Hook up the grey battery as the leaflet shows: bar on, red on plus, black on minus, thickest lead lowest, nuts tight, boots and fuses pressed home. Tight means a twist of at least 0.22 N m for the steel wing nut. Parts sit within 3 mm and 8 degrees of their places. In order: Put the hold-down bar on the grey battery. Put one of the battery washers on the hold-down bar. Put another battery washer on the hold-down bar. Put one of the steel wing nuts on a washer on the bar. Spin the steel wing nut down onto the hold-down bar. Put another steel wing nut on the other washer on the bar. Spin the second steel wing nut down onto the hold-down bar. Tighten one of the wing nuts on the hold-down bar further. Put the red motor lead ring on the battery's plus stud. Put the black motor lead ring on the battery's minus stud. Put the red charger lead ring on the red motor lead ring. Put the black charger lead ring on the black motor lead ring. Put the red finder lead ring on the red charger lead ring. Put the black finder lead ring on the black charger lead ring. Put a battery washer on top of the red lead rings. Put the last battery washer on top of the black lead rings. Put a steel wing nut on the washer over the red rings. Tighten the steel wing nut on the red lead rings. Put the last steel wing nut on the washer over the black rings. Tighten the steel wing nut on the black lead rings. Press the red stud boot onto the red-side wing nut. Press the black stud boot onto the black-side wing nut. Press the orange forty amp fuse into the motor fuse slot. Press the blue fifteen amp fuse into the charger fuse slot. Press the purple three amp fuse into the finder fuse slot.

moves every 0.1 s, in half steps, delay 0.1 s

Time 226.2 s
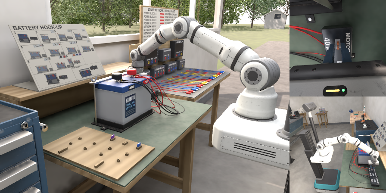C516 R487598608500600500415500553016e543500544

R508370506
R508368502
R506370484
R507378460
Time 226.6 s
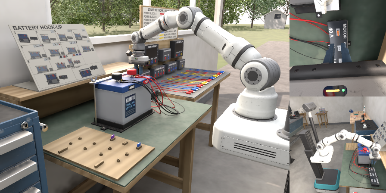C516 R488571609499600500415499553016e548488539

R504400426
R503426396
R502456378
R502480370
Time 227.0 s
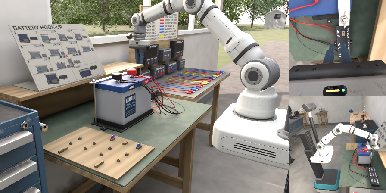C516 R489551591499600500415499553016e554470524

R500494366
R498498364
R498500364
R500500366
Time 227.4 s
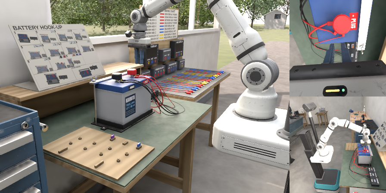C516 R489550562499600500415499553016e559459507

R500500366
R498502366
R498510366
R498518368
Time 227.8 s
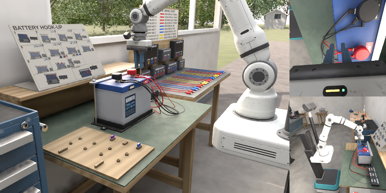C516 R489550533499600501415499553016e565452494

R500532370
R500546374
R500560382
R499574388
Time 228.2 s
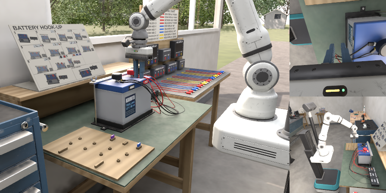C516 R489557509500600500415499553016e565451486

R499586398
R501594404
R501598408
R501600412
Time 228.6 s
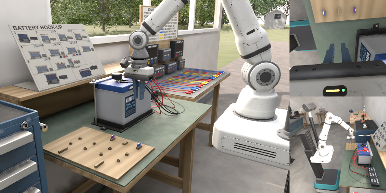C516 R489577484500600500415500553016e554455478

R500596420
R500588430
R499578450
R499566470
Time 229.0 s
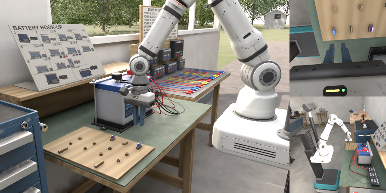C516 R489597467500600500415500553016e542464470

R498548488
R500530496
R500514500
R500504500
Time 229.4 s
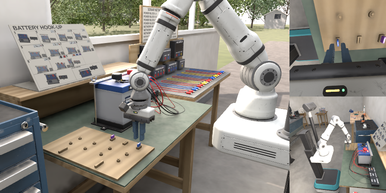C516 R489606465500600500415500553016e537468469

hold
hold
R500514500
R500528500
R498528500
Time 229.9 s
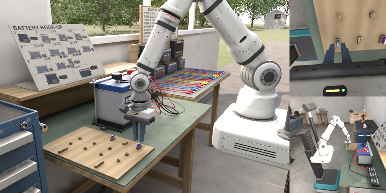C516 R489608465500600500415500553016e535470469

R498518500
R500508500
hold
hold
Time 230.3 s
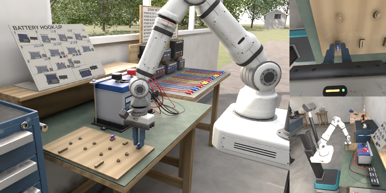C516 R489612465500600500415500553016e533472469

R502500500500500500484
hold
hold
hold
R500498500
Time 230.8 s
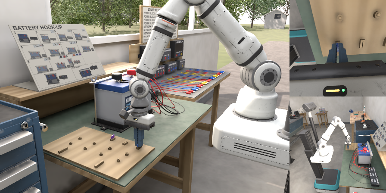C516 R489612465500600500415500553005e533472469

hold
hold
R500500500
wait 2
R500480502
R500454508
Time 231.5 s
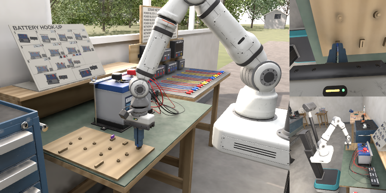C516 R489610465500600500415500553004e534471469

R503422528
R504402552
R504394574
R503396584
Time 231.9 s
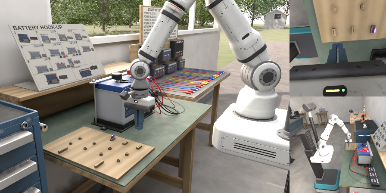C516 R489594473499600499415500553004e543463473

R503396586
R505396588
R505398590
R505402594
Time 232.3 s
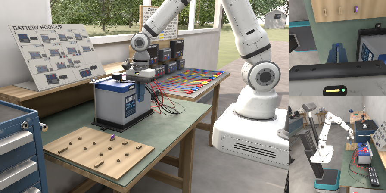C516 R491569494499600499415500553004e562452482

R503412602
R505422610
R504436620
R504450626
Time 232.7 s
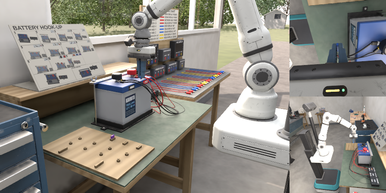C516 R492553514499600499415500553004e568450487

R506468630
R506482634
R506492636
R506500638
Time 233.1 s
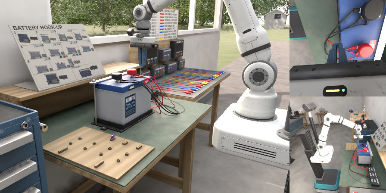C516 R493546542500600499415500553004e567452496

R506504638
R504508636
R506520634
R506534632
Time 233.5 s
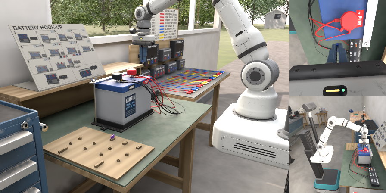C516 R494547571500600499415500553004e561459511

R504552626
R502568618
R503586608
R503598598
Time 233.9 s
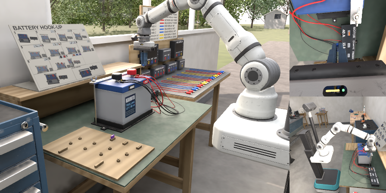C516 R496558598500600499415501553004e555473529

R503608588
R502612578
R502608568
R500598558
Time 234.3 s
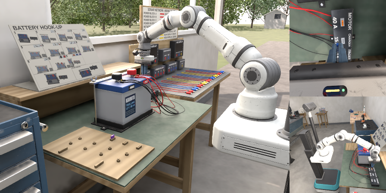C516 R497583618500600499415501553004e550497547

R499586540
R499572522
R500550508
R500532502
